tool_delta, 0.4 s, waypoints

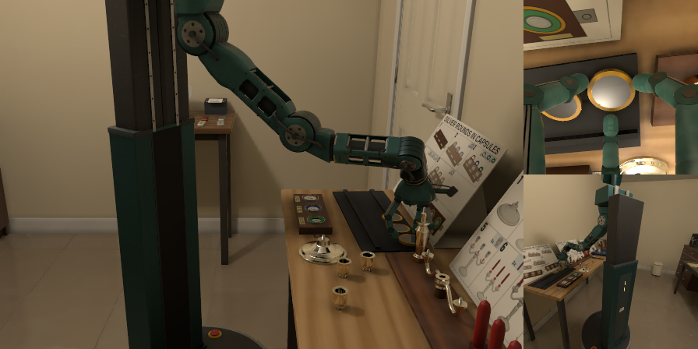R 385 568 1215, 0 100 0, -59 0 -81, 56, tips 0 -36 153, 31 18 152, -32 18 152. Base. Camera 602, 0 32 95, 100 0 0

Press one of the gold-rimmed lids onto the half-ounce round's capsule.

R500500501500500500497t500503500i498499500m502499500 B500500500
